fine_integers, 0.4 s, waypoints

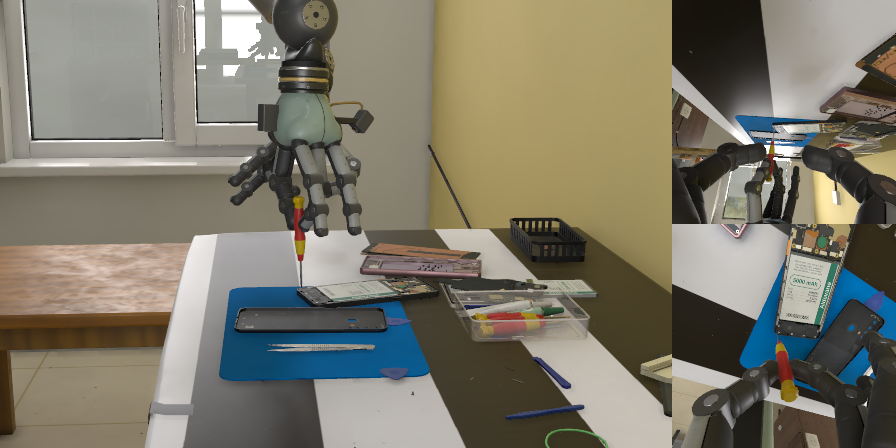R 331 92 798, -3 -12 -99, 55 -83 8, 6, tips 0 -12 144, 23 78 145, 0 11 146, -23 78 145. L 348 270 788, 0 -71 -71, 100 0 0, 29, tips 0 24 129, 23 -102 129, 0 -23 131, -23 -103 129. Base. Camera 322 -1054 1051, 4 97 -22, 100 -4 0
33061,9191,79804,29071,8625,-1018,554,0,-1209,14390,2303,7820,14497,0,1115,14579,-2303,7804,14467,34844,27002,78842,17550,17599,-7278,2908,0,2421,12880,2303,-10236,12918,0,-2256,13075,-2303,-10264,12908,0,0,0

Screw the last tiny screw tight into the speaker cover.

32769,9278,79639,30231,-5469,-1580,0,0,607,13490,2303,7789,14511,0,-1829,12942,-2303,7830,14463,34825,27009,78806,17560,17608,-7267,2910,0,2410,12885,2303,-10162,13002,0,-2267,13067,-2303,-10256,12916,-2,-1,-1
